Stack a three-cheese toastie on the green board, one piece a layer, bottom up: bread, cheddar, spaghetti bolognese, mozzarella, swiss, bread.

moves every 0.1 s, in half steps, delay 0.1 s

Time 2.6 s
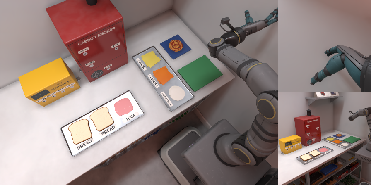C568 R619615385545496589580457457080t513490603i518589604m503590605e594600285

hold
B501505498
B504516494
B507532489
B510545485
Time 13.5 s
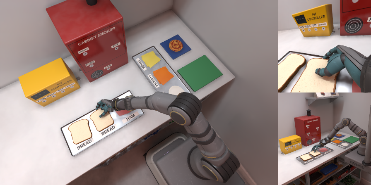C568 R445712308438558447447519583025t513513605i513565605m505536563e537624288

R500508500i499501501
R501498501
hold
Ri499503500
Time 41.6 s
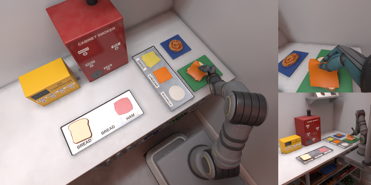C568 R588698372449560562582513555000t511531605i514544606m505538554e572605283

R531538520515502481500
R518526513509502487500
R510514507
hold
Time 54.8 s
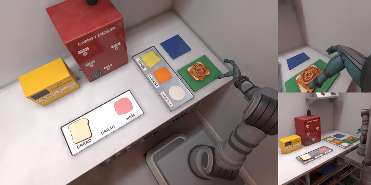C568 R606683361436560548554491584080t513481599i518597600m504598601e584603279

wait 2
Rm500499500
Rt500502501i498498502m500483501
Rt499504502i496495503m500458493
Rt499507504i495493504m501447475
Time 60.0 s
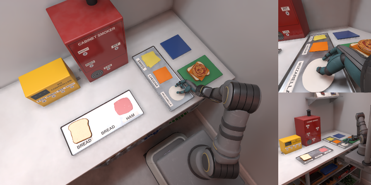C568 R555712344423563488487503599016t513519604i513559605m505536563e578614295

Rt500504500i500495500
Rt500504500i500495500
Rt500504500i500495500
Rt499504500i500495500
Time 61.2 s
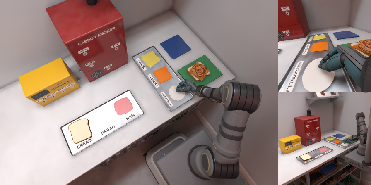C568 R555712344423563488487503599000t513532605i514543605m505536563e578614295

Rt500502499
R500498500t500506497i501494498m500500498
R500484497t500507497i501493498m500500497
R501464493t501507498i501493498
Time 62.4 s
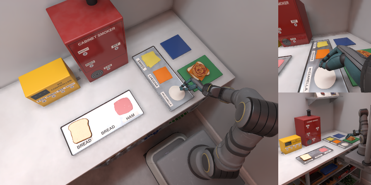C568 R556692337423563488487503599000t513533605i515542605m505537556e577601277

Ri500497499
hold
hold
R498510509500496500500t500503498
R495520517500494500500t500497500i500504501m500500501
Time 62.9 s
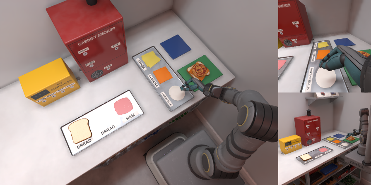C568 R556690336423563488487503599000t513533605i514542605m505537557e577600274

R494530524500490500500t500486500i499516501m500500503
R494532527499490501500t500480500i498525501m500500505
R496532526500488503500t500482500i499521499
R496532526501490501500m500500502
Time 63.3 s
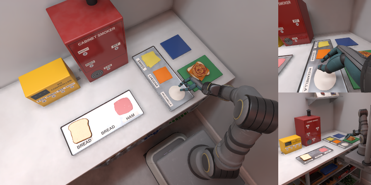C568 R555694339424563484482503598010t512523605i513555607m505536560e577603280

R496534523500490500500t500496500
R494536522500490500500i500501500
R495536517500492500500
R497538516500494500500
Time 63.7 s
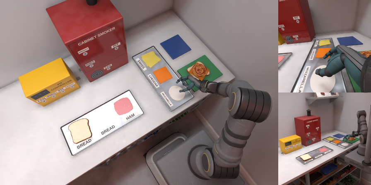C568 R554700343425562480476503597027t512512605i513567605m505537562e577608288

R499538510
R499540507i500499500
R500538503
R499536501
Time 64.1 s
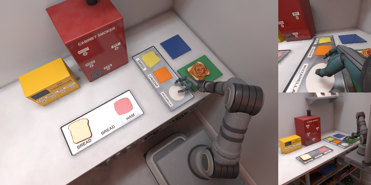C568 R554706344425562477473503596027t512512605i513566606m505537562e578613293

R500532500
R500526500
R500518500
hold
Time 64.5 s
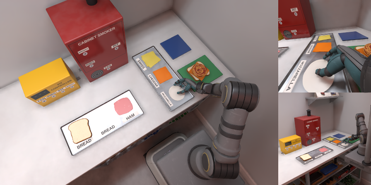C568 R554712345425562478474503596026t512512605i513566606m505537562e578617297

hold
Rt500501500
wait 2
Rt500505500i500494500
hold
Rt500505500i500494500
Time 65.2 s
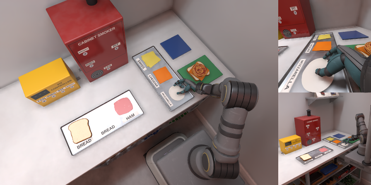C568 R554713344425562478474503596025t513513605i513565606m505537562e578617297

Rt500505500i500494500
Rt500505500i500493500
Rt499505500i500493500
Rt499505500i500493500
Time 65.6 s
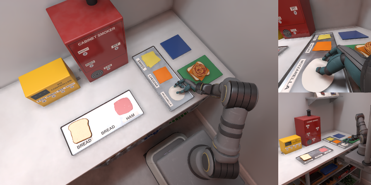C568 R554713344425562478474503596016t514518605i513558606m505536562e578617297

Rt499506499i500492499
Rt499506499i500492499
Rt499506500i501493500
Ri501494500
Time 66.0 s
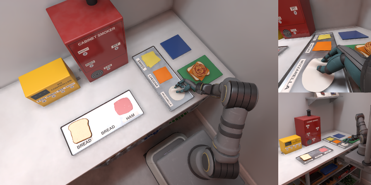C568 R554713344425562478474503596006t513523605i513549606m505536562e578617297

Rt499505500i501493499
Rt499507499i501492498
Rt499508499
Rt499508499
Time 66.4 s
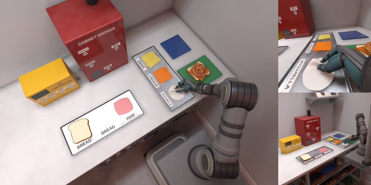C568 R554713344425562478474503596001t514526605i514543605m505536562e578617297

Rt500506498
Rt500510497i502491497m500500498
Rm500500497
hold
Rm500500497
hold
Rm500500497
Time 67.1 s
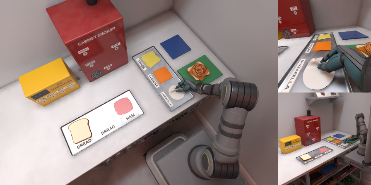C568 R554713344425562478474503596000t514528605i515542605m505537558e578617297

R500490500
R501474496m500500497
R502454491
R503440484m500501498
R506430478
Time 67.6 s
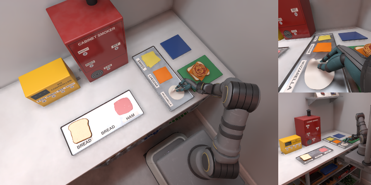C568 R554708344425563478474503596000t514528605i515542605m505537555e578613293

R507422471
R508422470
R508430470
R506448476
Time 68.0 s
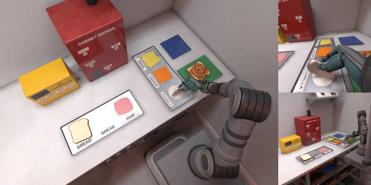C568 R555697340425563478474503596000t514528605i515542605m505538554e577606285

R504470487
R501486496500498500500
hold
R500498500
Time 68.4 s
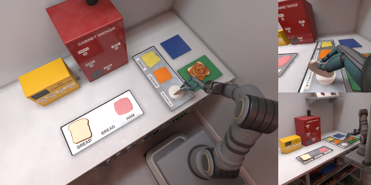C568 R556691337425563478474503596000t514528605i515542605m505538554e577602279

hold
hold
hold
hold
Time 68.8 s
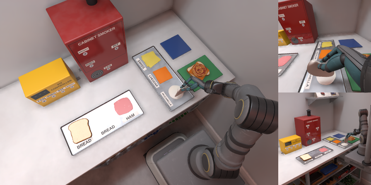C568 R556691336425563477473503596000t514528605i515542605m505538554e577602279

hold
hold
hold
hold
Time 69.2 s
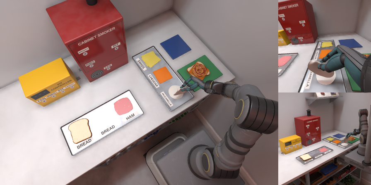C568 R556691336425563477473503596000t514528605i515542605m505538554e577602279

hold
hold
hold
hold
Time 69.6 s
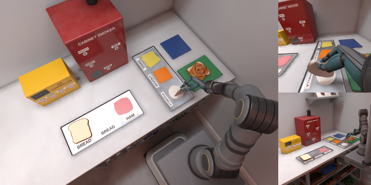C568 R556691336425563477473503596000t514528605i515542605m505538554e577602279

hold
hold
hold
hold
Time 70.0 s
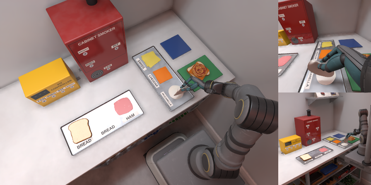C568 R556691336425563477473503596000t514528605i515542605m505538554e577602279

R503498503500502500500
R516490515497512500500
R534482528494524500500
R552474541490534499500
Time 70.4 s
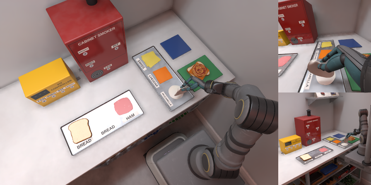C568 R557690338425562479476503597000t514528605i515542605m505538554e578602278

R563474549487542499500
R568476556486546501500
R572482557487548502500
R571488559486548504500
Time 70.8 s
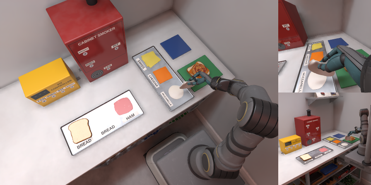C568 R567686346421561493499511599000t514528605i515542605m505538554e579601276

R574494558486548504500
R575500563486548504500
R573506566489546503500
R561520566492534503500
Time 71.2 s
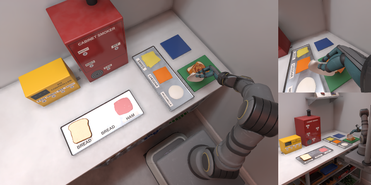C568 R578685355420560507522518596000t513528605i515542605m505538554e579602278

R549530565497522500500
R536538562507510498500
R529540561515506495500
R524544557522502493500
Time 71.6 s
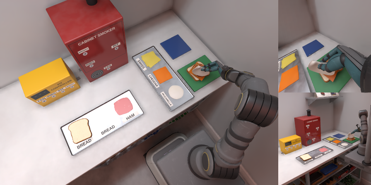C568 R588690367422559519537519591000t513528605i515542605m505538554e581608288

R521544551526502492500
R518544543526502492500
R513540533524502492500
R508530521
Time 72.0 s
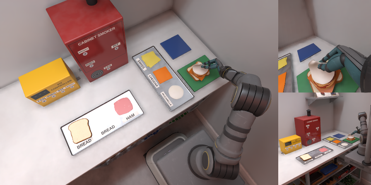C568 R591696375424559526538507592000t513528605i515542605m505538554e584614294

R503516511
hold
hold
hold
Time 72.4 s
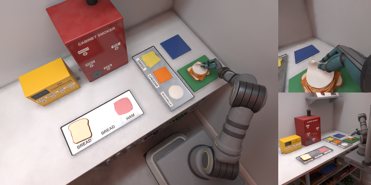C568 R592700378426559531538500592000t514528605i515542605m505538554e585617297

R500498500i500492497
R500494500t500503498i499499499m500499502
Rt499493500i498513501m500499506
R499490501t500486500i498525501m500499507
R500478503t500486500i499524499m500500506
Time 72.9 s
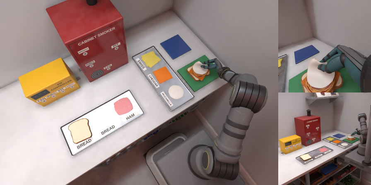C568 R592699378426559531538500592004t513525605i514547606m505536558e585617296

R500458506i499514499
R497436506i500504499
R488424505500498500500t500499500
R455438511500494500500
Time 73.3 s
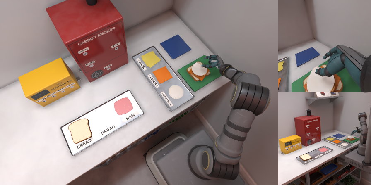C568 R592690379426559531538500592025t513513605i513566605m505537562e583613293

R419462518500490503500
R390490530499486504500
R376508536499484504500
R372518538499484504500
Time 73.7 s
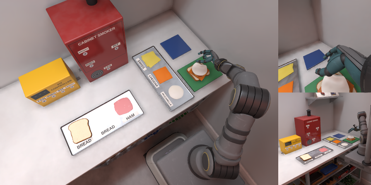C568 R579686382423559526533501594025t513513605i513566605m505537562e580611291

R370522539500484506500
R373522536499486504500e459528528
R383520534499486504500
R404516526500490503500
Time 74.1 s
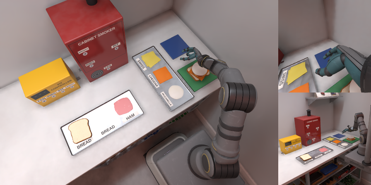C568 R556690388420557518523502597025t513513605i513566605m505537562e573615296

R430510521500492503500
R460506512
hold
hold
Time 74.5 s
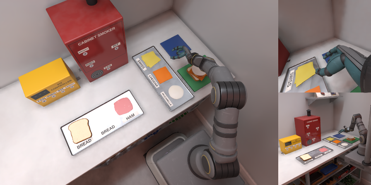C568 R547692391418556515520503598025t513513605i513566605m505537562e570618298

R497500500
hold
hold
R483506507500506500500
R465514515500516500500
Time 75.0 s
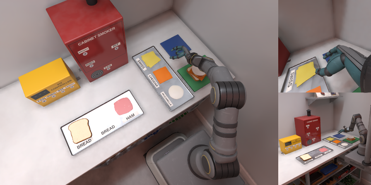C568 R546692391418556515520503598025t513513605i513566605m505537562e570618298

R440524524500526500500
R422532532500536500500
R410538537500540500500
R406544536499542501500
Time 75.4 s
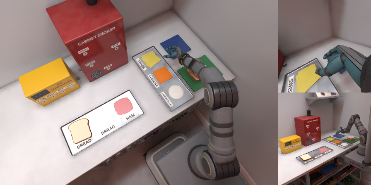C568 R537695395421555527534502594025t513513605i513566605m505537562e565619298

R415552531499538501500
R432558525500530500500
R454562518500520500500
R475560510
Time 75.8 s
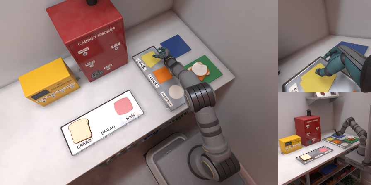C568 R523705401428555542553503585025t513513605i513566605m505537562e549629300

R490550505e471544509
R499536501
R499520501
hold
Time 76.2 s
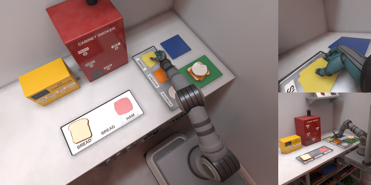C568 R521712402429555544554503584025t513513605i513566605m505537562e545635301

R500504500
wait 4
R503500500
hold
Rt499499499
hold
